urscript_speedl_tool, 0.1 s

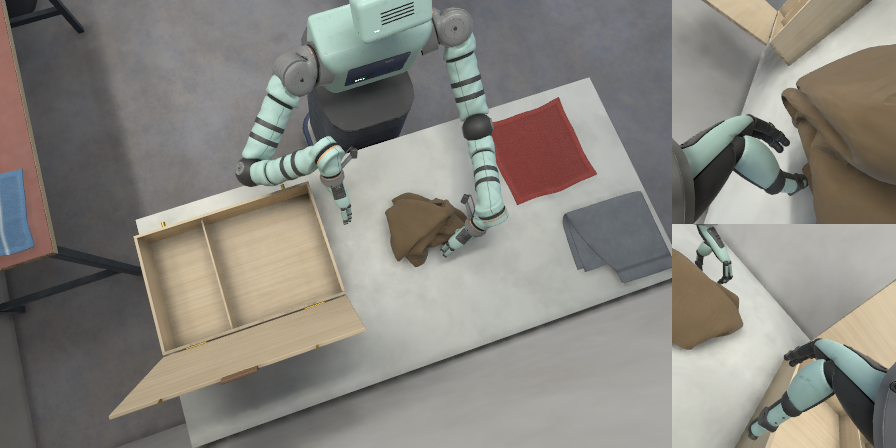R 29 1253 320, 0 100 0, 32 0 -95, 81, tips 13 -10 103, 18 89 104, 3 90 105. L 374 1385 226, 0 100 0, 67 0 74, 43, tips 13 -12 105, 18 -67 105, 4 -67 105. Base. Camera 2243, 1 98 20, 100 -1 0

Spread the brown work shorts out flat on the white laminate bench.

speedl(in_tool([0.000, 0.000, 0.000, 0.00, 0.00, 0.00]), a=5) # right
rq_move(0) # right
set_thumb([0.000, 0.000, 0.000]) # right
set_index([0.000, 0.000, 0.000]) # right
set_middle([0.000, 0.000, 0.000]) # right
speedl(in_tool([-0.001, -0.003, 0.039, 0.00, 0.00, 0.00]), a=5) # left
rq_move(119) # left
set_thumb([0.000, 0.000, 0.000]) # left
set_index([0.000, 0.000, 0.000]) # left
set_middle([0.000, 0.000, 0.000]) # left
set_base([0.000, 0.000, 0.00])
